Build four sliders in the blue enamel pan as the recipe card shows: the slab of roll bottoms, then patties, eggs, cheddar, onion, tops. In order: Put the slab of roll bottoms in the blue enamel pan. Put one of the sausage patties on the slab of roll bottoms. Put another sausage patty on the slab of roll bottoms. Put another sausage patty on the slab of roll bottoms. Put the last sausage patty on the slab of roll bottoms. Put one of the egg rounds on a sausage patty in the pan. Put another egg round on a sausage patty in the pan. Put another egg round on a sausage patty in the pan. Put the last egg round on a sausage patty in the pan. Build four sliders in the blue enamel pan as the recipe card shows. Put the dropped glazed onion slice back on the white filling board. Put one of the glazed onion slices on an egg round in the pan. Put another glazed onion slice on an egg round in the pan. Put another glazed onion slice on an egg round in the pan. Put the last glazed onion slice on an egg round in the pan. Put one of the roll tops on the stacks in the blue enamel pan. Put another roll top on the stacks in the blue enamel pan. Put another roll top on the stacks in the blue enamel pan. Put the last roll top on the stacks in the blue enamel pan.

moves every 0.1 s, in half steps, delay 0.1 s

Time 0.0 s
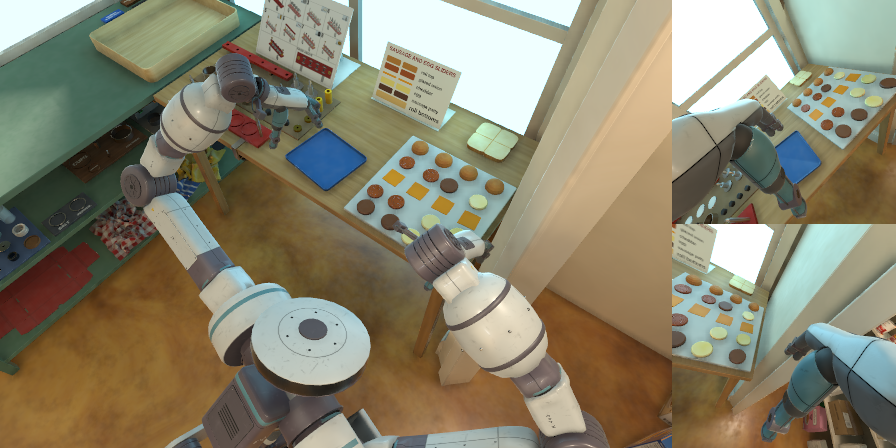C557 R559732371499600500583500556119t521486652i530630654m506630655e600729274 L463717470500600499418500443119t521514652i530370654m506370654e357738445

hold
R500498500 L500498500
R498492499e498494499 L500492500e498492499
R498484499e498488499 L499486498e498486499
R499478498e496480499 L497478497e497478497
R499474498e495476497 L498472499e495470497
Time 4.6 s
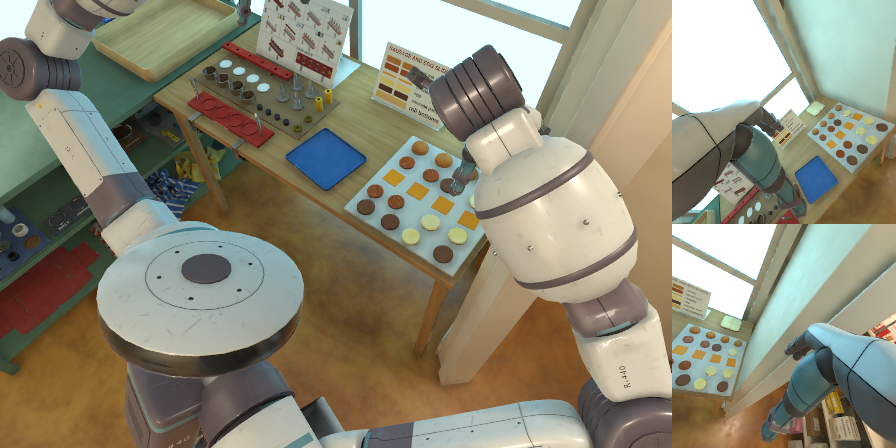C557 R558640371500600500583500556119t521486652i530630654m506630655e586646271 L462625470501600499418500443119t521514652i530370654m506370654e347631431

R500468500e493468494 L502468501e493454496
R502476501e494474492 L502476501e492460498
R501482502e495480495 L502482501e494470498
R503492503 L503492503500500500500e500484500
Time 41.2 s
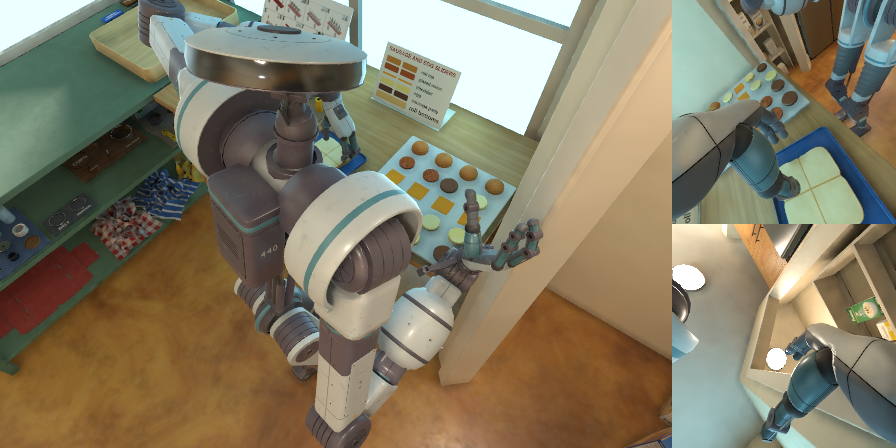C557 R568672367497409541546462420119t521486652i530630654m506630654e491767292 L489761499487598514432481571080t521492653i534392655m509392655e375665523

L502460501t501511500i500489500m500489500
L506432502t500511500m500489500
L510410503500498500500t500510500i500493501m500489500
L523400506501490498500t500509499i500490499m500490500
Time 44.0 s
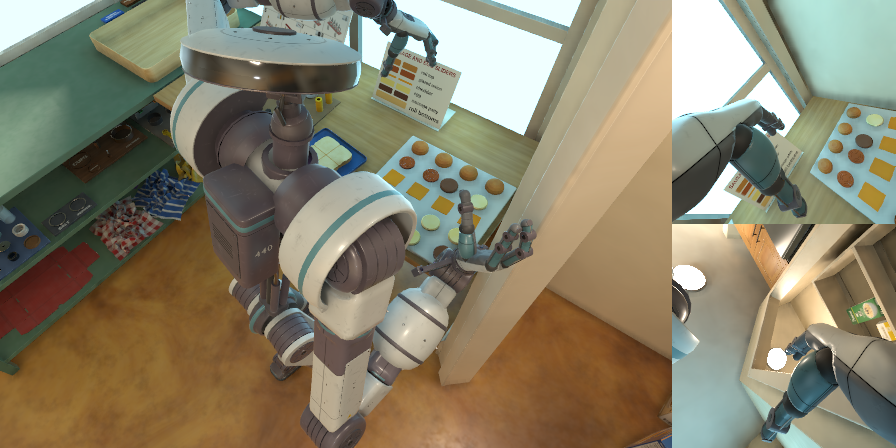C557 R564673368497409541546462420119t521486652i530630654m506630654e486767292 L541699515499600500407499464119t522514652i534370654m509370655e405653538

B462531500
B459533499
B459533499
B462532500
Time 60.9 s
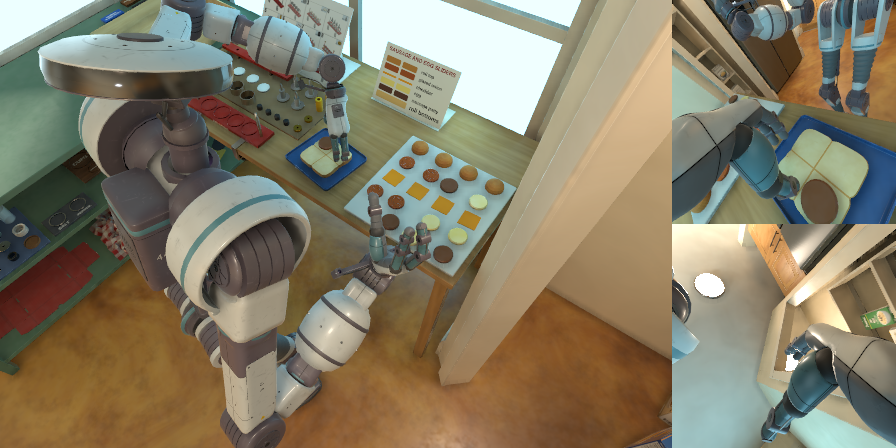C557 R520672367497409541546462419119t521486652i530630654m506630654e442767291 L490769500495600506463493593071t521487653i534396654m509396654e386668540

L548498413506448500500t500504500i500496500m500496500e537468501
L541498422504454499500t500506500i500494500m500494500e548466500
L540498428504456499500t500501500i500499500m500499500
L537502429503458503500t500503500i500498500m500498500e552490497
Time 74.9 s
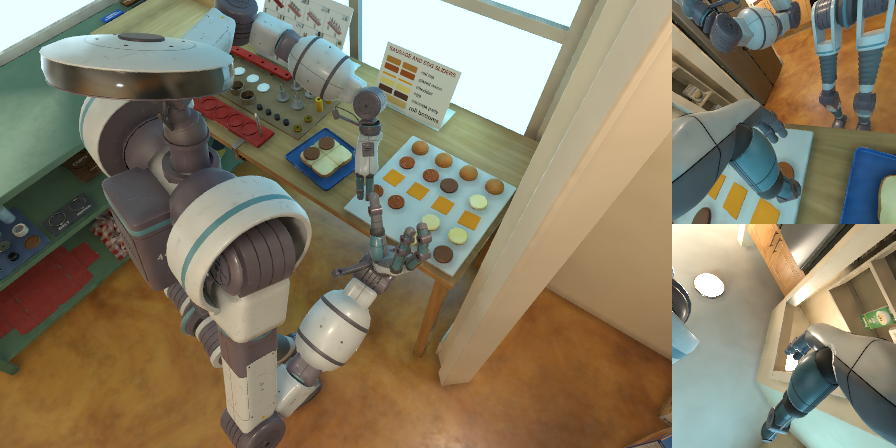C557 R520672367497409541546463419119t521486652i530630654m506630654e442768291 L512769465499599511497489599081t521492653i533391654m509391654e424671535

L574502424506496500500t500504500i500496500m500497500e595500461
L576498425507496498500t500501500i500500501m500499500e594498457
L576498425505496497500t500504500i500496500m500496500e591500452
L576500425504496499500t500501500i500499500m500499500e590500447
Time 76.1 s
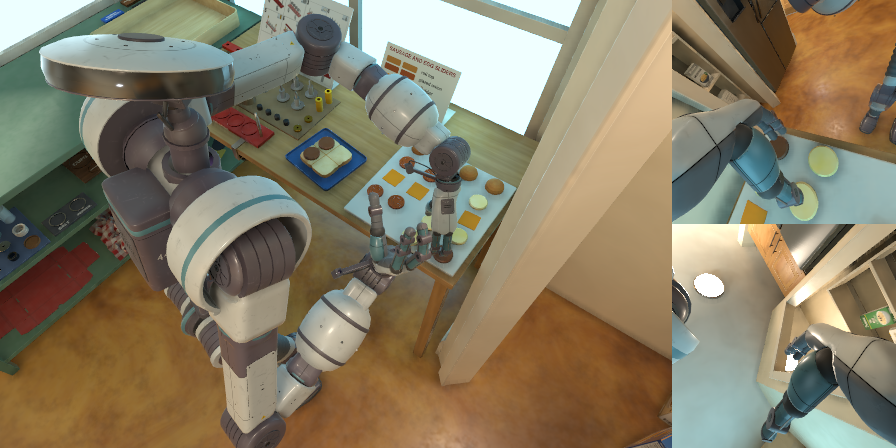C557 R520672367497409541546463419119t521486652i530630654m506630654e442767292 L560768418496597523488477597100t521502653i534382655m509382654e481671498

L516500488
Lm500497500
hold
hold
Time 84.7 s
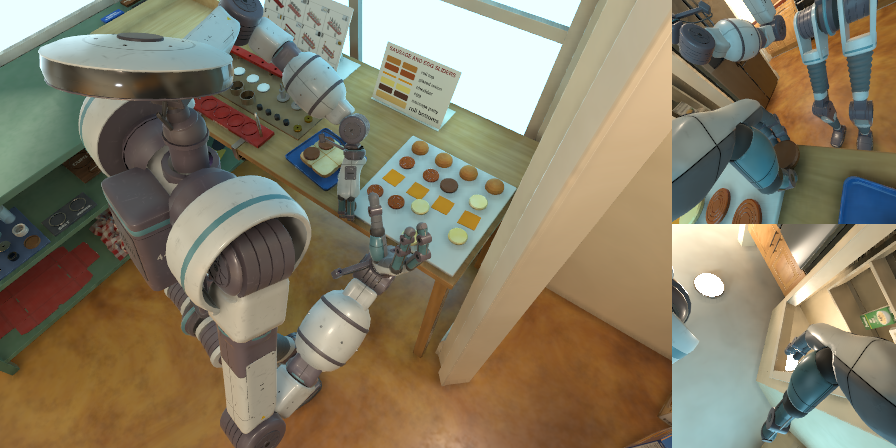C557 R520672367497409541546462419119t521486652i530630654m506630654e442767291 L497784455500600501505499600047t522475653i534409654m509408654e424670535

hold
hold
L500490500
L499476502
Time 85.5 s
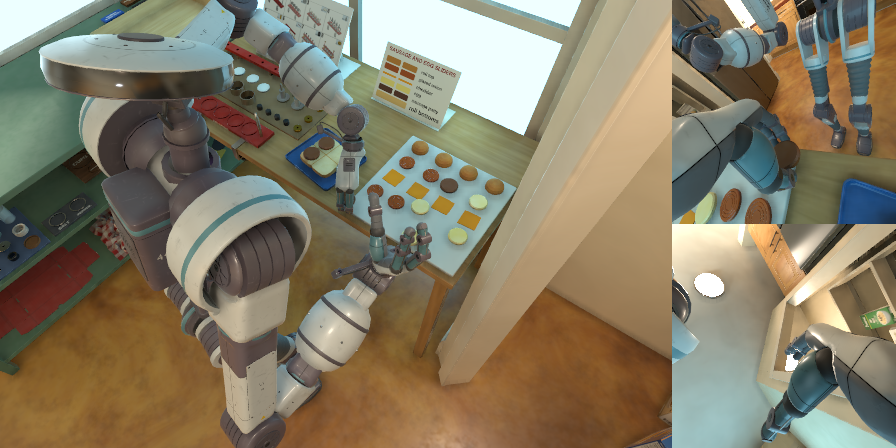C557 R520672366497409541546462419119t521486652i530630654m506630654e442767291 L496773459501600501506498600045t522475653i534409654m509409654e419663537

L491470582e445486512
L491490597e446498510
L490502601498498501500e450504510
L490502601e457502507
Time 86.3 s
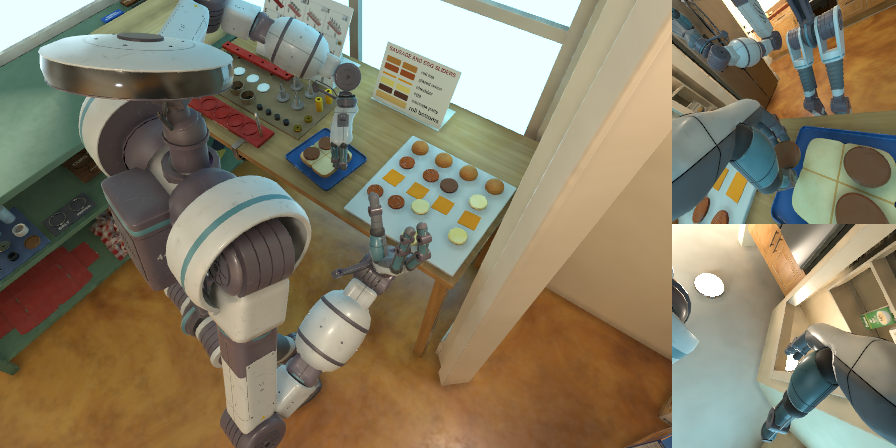C557 R520672367497409541546462419119t521486652i530630654m506630654e442767291 L492769497501600499505501600045t522475653i534409654m509409654e401663540

L494506562
L498504541
L497504518
hold
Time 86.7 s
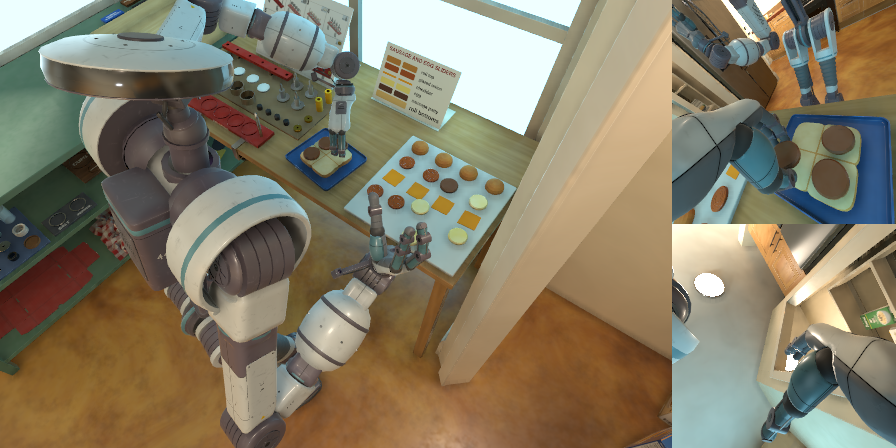C557 R520672367497409541546462419119t521486652i530630654m506630654e442767291 L491770509501600499505501600045t522475653i534410654m509409654e398664540

hold
hold
L500516500
L500532500
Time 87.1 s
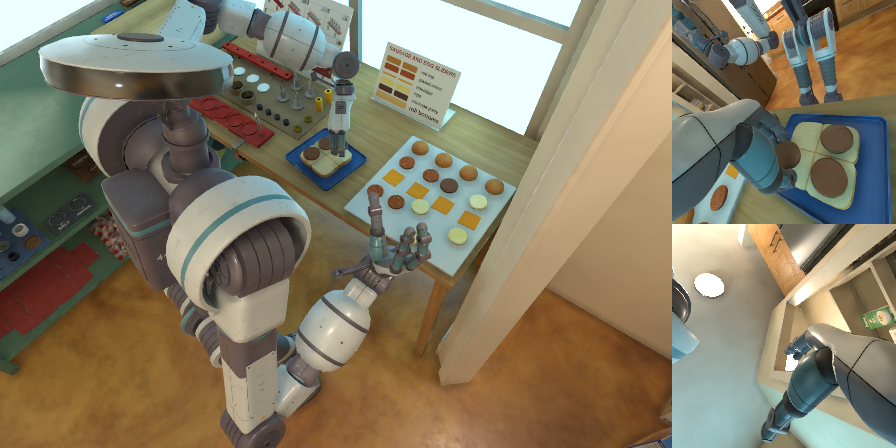C557 R520672367497409541546462419119t521486652i530630654m506630654e442767291 L490770509501600499505500600045t522475653i534410654m509409654e398664540

L500538500499498502500
L501532502e513510499
L500520500
hold
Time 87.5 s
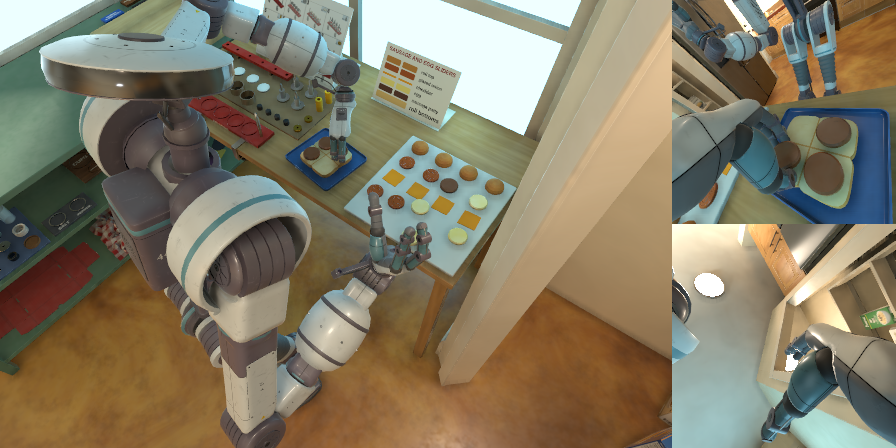C557 R520672367497409541546462419119t521486652i530630654m506630654e442767291 L490778509500600499504501600045t522475653i534410654m509409654e400667540

hold
hold
Lt500499500
Lt500501500i500498500m500498500
Lt500505500i500494500m500494500
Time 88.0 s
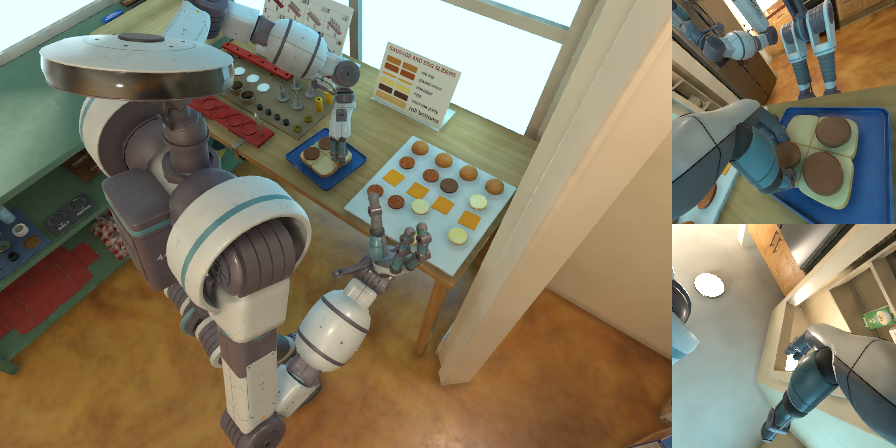C557 R520672367497409541546462419119t521486652i530630654m506630654e442768291 L490778509500600499504501600045t522475653i534410654m509409654e401667540

Lt500508500i500492500m500492500
L500500500t500508500i500493500
Lt500505500
hold
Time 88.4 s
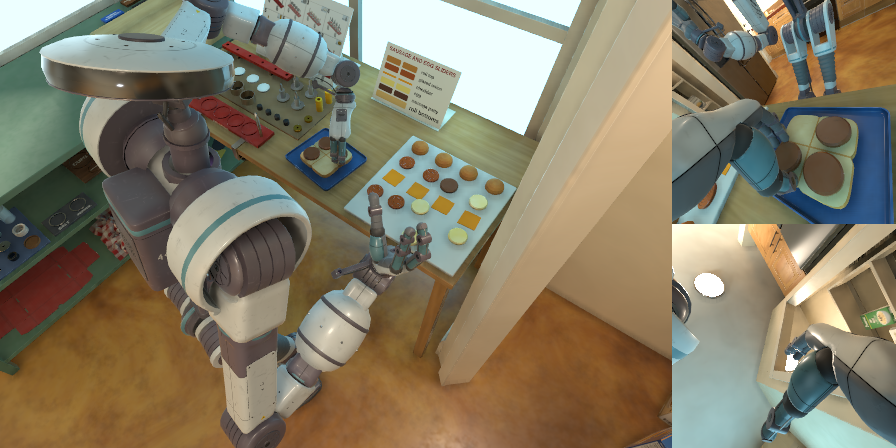C557 R520672367497409541546462419119t521486652i530630654m506630654e442768291 L490778509500600499504501600060t521482653i534402654m509402654e401667540

Lm500499500
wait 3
L504486499
L510472501t500501500i500498500m500498500
L531460502504490501500t500503500i500497500m500497500
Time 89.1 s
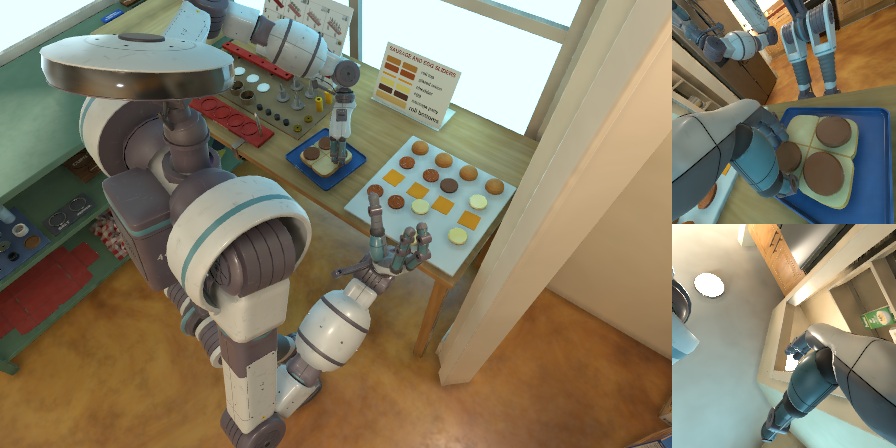C557 R520672367497409541546462419119t521486652i530630654m506630654e442768291 L491777509500600499504501600063t521484653i534400654m509400654e400667540

L551462501506476502500t500501500i500499500m500499500
L579472500508462502500t500504500i500496500m500496500e536478495
L595490502510452503500t500501500i500499500m500499500e552480493
L603498502512446503500t500504500i500496500m500496500e558482493
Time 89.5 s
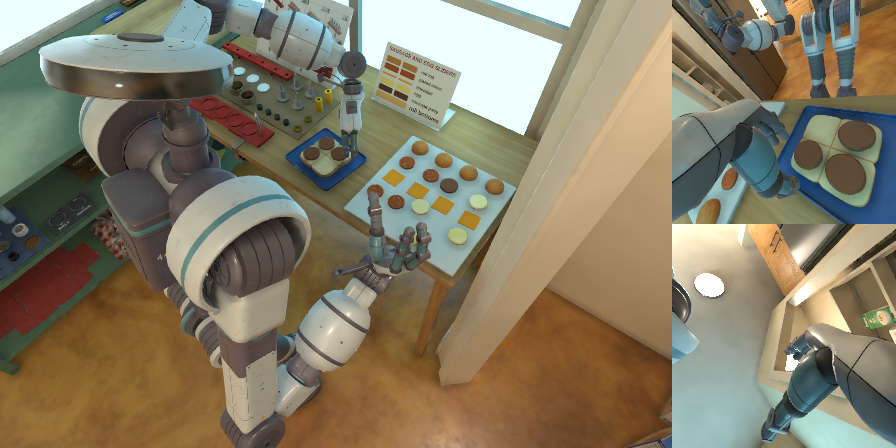C557 R520672367497409541546462419119t521486652i530630654m506630654e442767291 L501770509498600503488497599068t521486653i534398654m509398654e405663540

L601502502512446503500t500501500i500499500m500499500e561482489
L602498504512446501500t500504500i500496500m500496500e568474485
L602496504512446503500t500501500i500499500m500499500e576468479
L601502502509446504500t500504500i500496500m500496500e585470475
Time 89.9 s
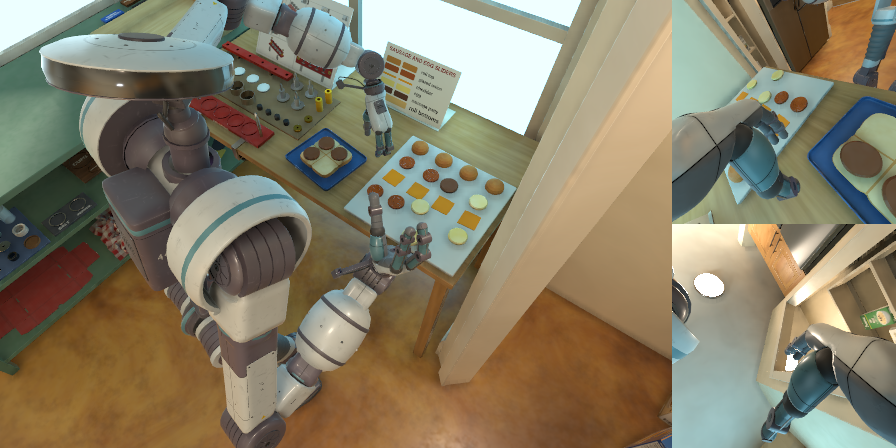C557 R520672367497409541546462419119t521486652i530630654m506630654e443767292 L523769510492599510451488586074t521489653i534395654m509395654e419658537

L602500504509446506500t500501500i500499500m500499500e591468468
L597498507511450507500t500504500i500496500m500496500e581482468
L588498505509456504500t500501500i500500501m499500500e571492467
L565502503508466502500t500504500i500497500m500497500e552500476
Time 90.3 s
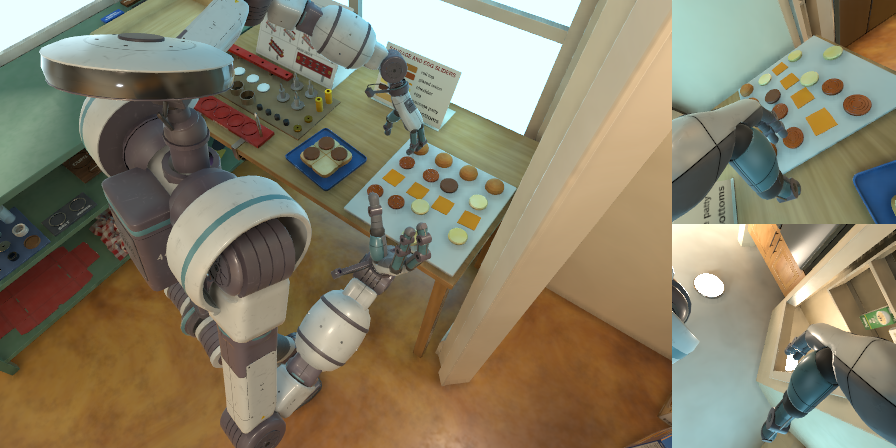C557 R520672367497409541546463419119t521486652i530630654m506630654e442768292 L544769511482598511423479560079t521492653i534392654m509392654e438654531

L543500503506478502500t500506500i500494500m500494500e531506485
L518502503504488501500t500510500i500491500m500491500e512510495
L505498503502496499500t500511500i500490500m500489500
Lt500509500i500492500m500491500
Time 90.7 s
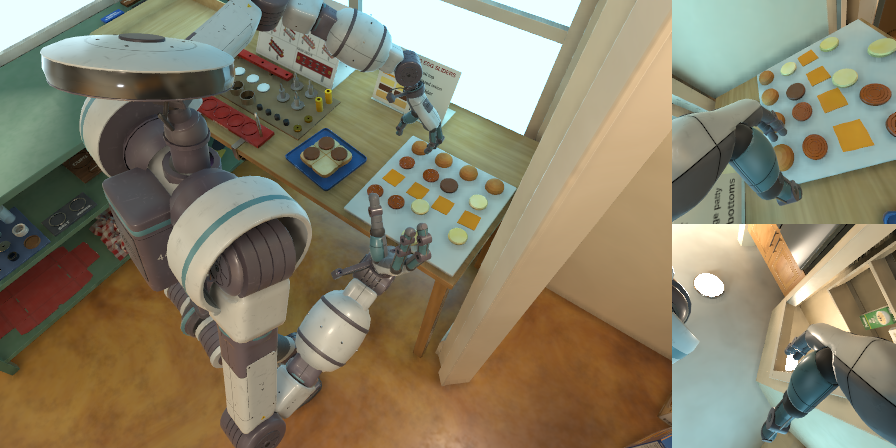C557 R520672367497409541546462419119t521486652i530630654m506630654e442768291 L554769512478597511414475544093t521498653i534385655m509385654e446655527

hold
Lm500498500
hold
L498508499500498500500
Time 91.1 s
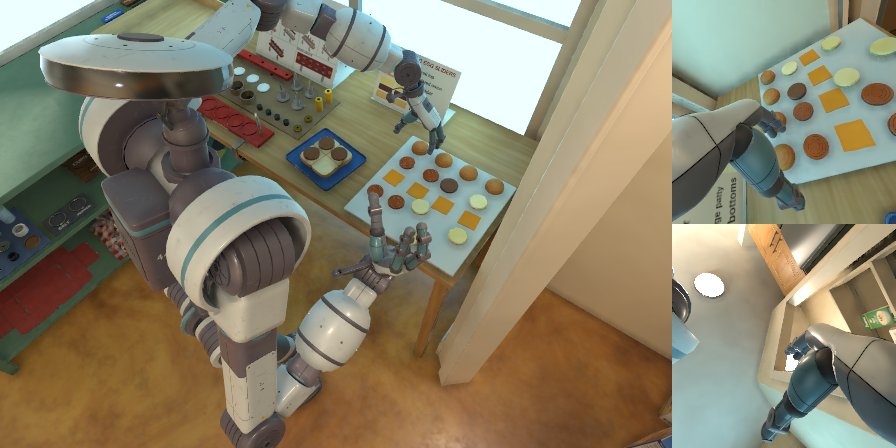C557 R520672367497409541546462419119t521486652i530630654m506630654e442767291 L554769512478597511414476544110t521507653i534377655m509377654e445655527

L497520497500494500500
L498530493500492500500
L498532493500492500500
L497524495500494500500
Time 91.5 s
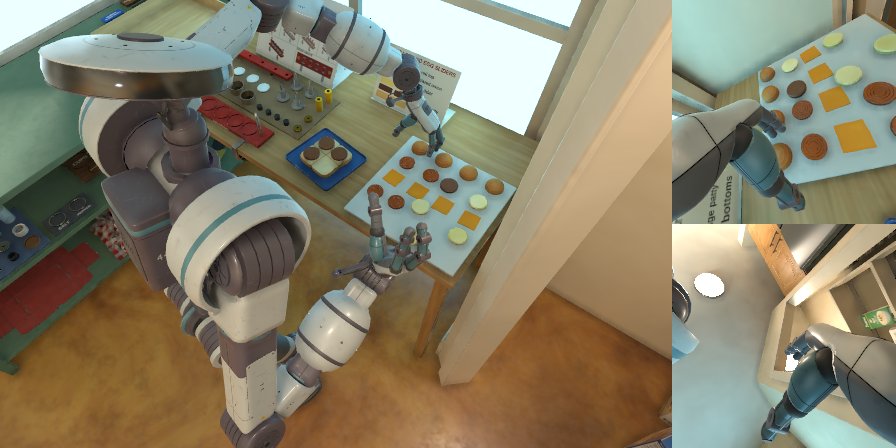C557 R520672367497409541546462419119t521486652i530630654m506630654e442767291 L553773511478597510412476541110t521507653i534377655m509377654e446656527

hold
L501502498
hold
hold
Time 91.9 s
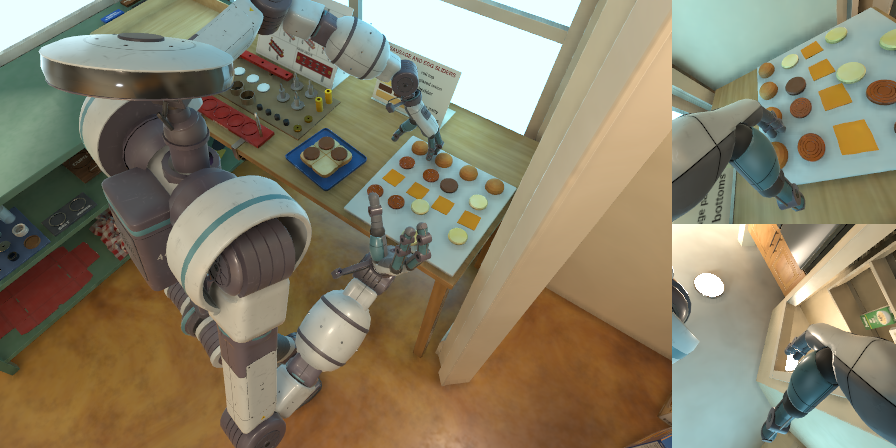C557 R520672367497409541546462419119t521486652i530630654m506630654e442767291 L553776510478597510411476539110t521507653i534377655m509377654e447657527

L500502500
L500504500
L500508500500498500500
L500510500
L500510500
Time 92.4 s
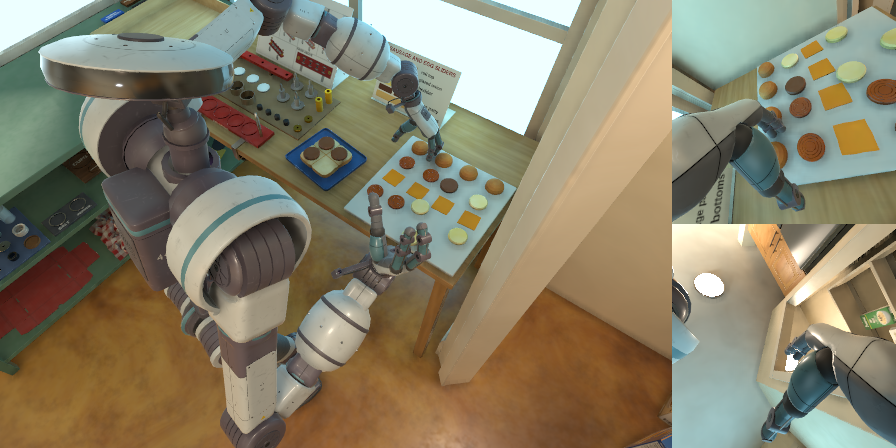C557 R520672367497409541546462419119t521486652i530630654m506630654e442767291 L553777510478597510411476538110t521507653i534377655m509377654e447658526

L500500500
hold
Lm500499500
hold
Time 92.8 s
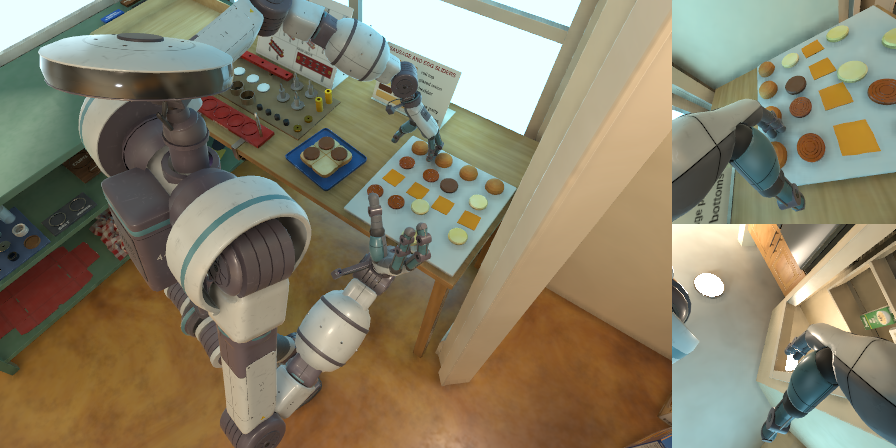C557 R520672367497409541546462419119t521486652i530630654m506630654e442767291 L553777510478597509411476538110t521507653i534377655m509377654e447658527

hold
hold
L512498495500502500500
L526498488500504500500
L538498483500504500500
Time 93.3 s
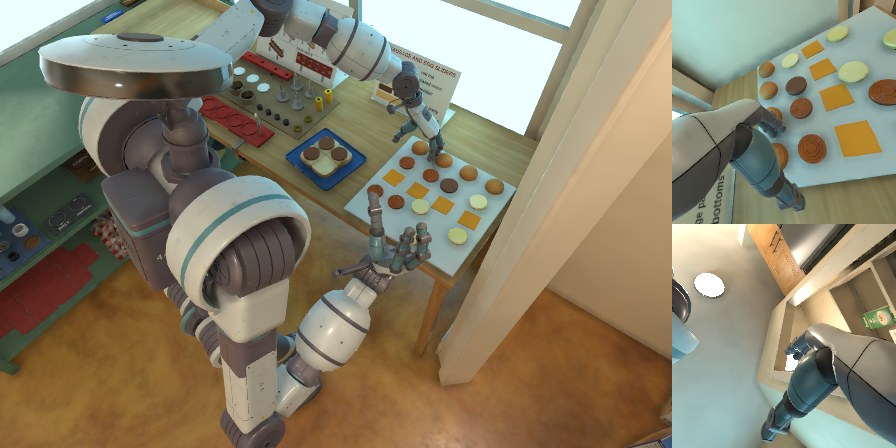C557 R520672367497409541546462419119t521486652i530630654m506630654e442767291 L554777509478597510411476539110t521507653i534377655m509377654e447659526

L542500482
L540500484
L530500487e527504482
L516500494
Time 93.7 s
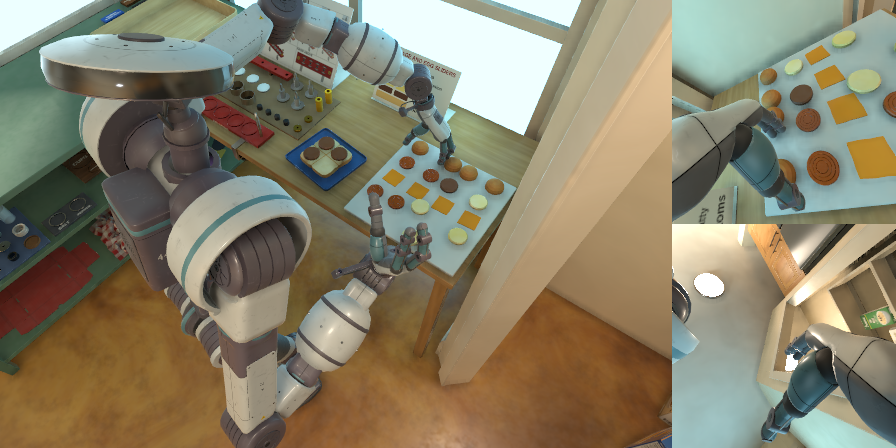C557 R520672367497409541546462419119t521486652i530630654m506630654e442767291 L563777506478597510412476540110t521507653i534377655m509377654e454662522

hold
hold
hold
L497484503
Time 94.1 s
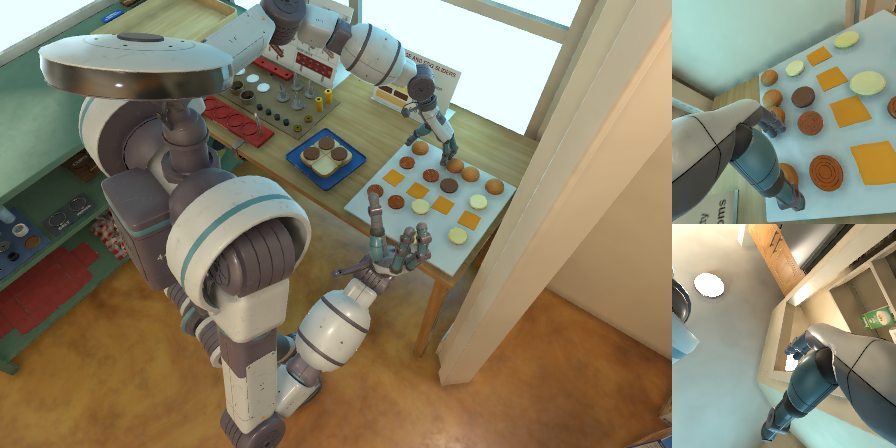C557 R520672367497409541546462419119t521486652i530630654m506630654e442767291 L564777505478597510412476540110t521507653i534377655m509377654e456662521

L492468506500496500500
L489464511500480500500
L486472515500462500500e480462511
L486482513500446500500
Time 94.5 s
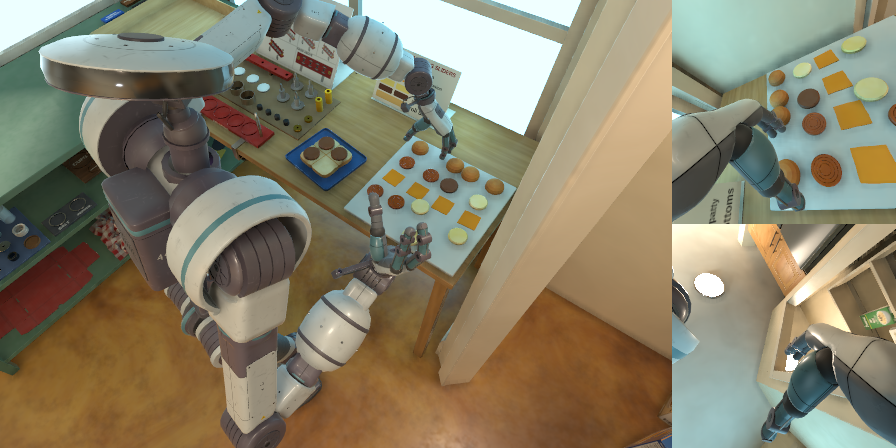C557 R520672367497409541546462419119t521486652i530630654m506630654e443767291 L562771507477597508408476531110t521507653i534377655m509377654e454657523

L486490513500436500500
L486496513499434502500
L486498515499436502500e504462493
L486498515500438500500e485500510
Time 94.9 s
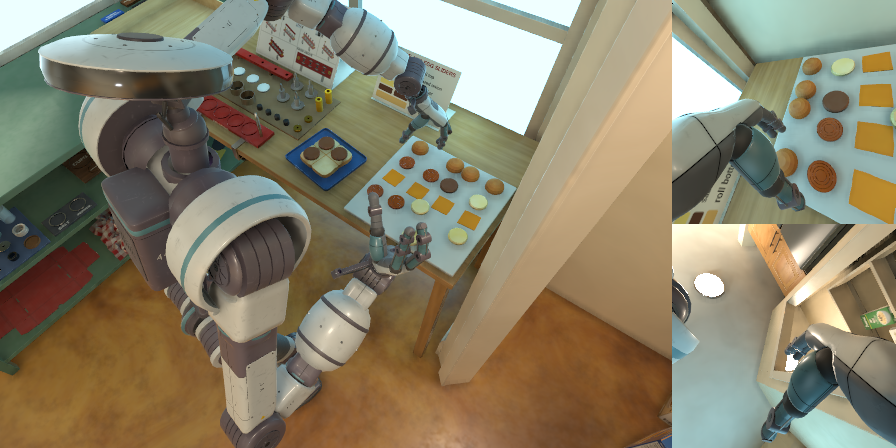C557 R520672366497409541546462419119t521486652i530630654m506630654e442767291 L559769510476597495405476481110t521507653i534377655m509377654e453644522

L483500516500442500500e469528523
L486500513500454500500e472536521
L493498511502468501500e477532515
L499498502502484501500e490520508
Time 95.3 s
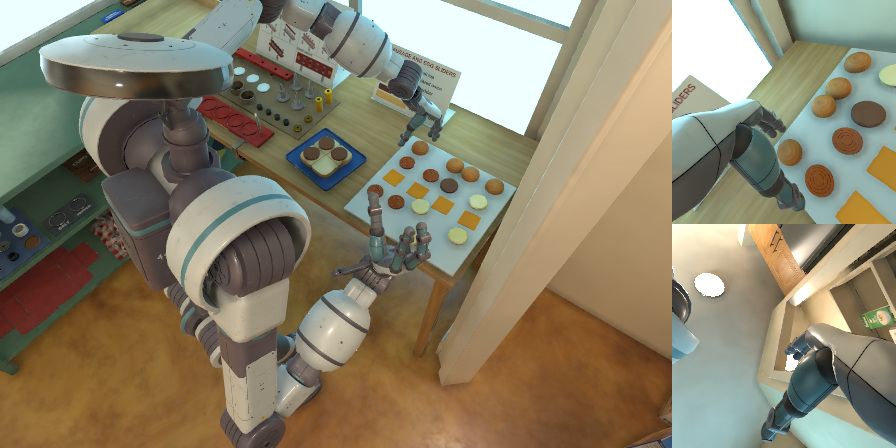C557 R520672367497409541546462420119t521486652i530630654m506630654e442767291 L556768512479597487416476452110t521507653i534377655m509377654e448649525

hold
hold
L500498500500500500500
L499502502
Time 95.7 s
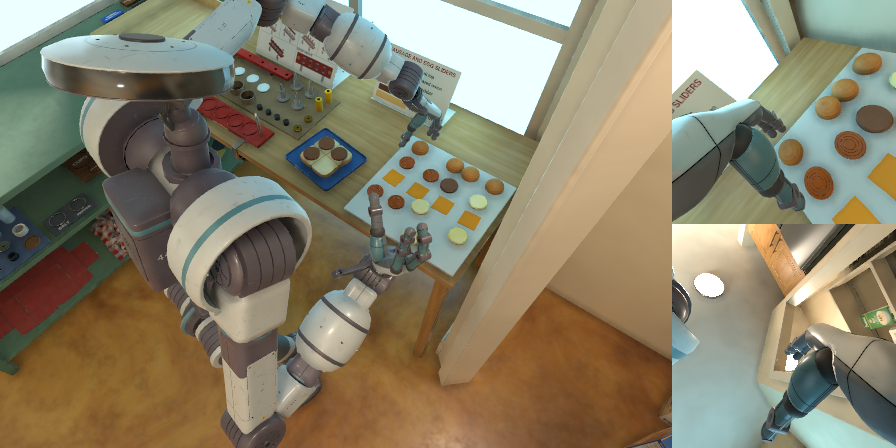C557 R520672366497409541546462419119t521486652i530630654m506630654e443768291 L556768512480597487418476448110t521507653i534377655m509377654e447651526

L499514502500504500500
L500526500500508500500
L499536498e497536503
L497538497e490548506
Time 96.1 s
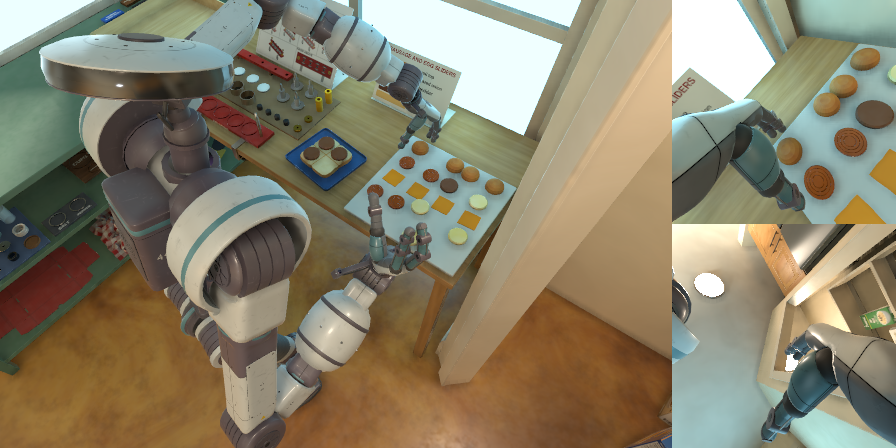C557 R520672367497409541546462419119t521486652i530630654m506630654e442768291 L556772513479597488416476451110t521507653i534377655m509377654e447653526

L486526492500498500500e483532508
L475510485500496500500e481508509
L466500481500496500500e479492511
L462500478e477492510
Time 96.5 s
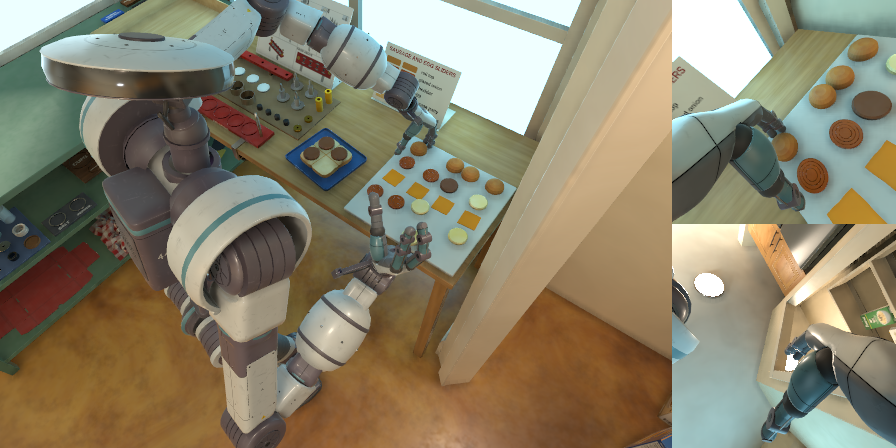C557 R520672367497409541546462419119t521486652i530630654m506630654e443767291 L551777510479597487418476449110t521507653i534377655m509377654e443659528

L468498481e479492509
L475500485e483494508
L484504490e490498506
hold
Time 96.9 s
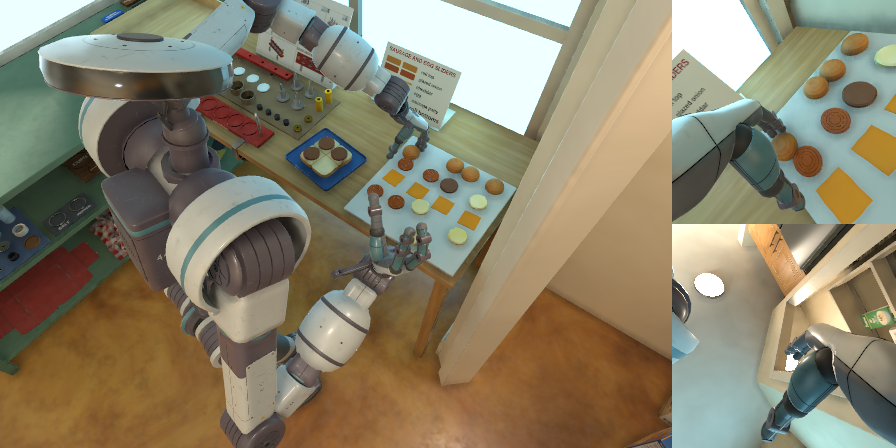C557 R520672367497409541546462419119t521486652i530630654m506630654e442767291 L546777506479597487418476449110t521507653i534377655m509377654e440658530

hold
L502500501500500500500
hold
L500498500
L503486497
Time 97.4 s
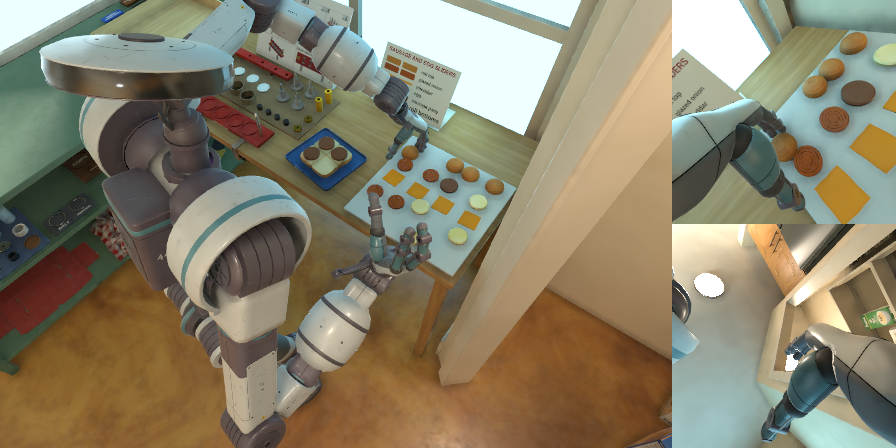C557 R520672367497409541546462419119t521486652i530630654m506630654e442768291 L546777506479597487418476449110t521507653i534377655m509377654e440658530

L508472494500502500500
L517466484500516500500
L526468474500532500500e517480492
L534480466500548500500e524488488
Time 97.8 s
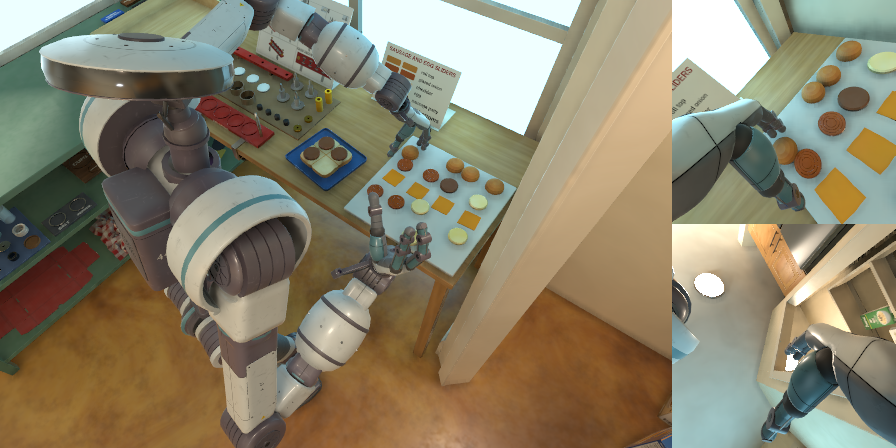C557 R520672367497409541546462419119t521486652i530630654m506630654e443768291 L548772505479597488415476453110t521507653i534377655m509377654e440655530

L539490463500558500500e529500485
L539498461500562500500e531512483
L539500461498564499500e531520483
L537500460498564499500
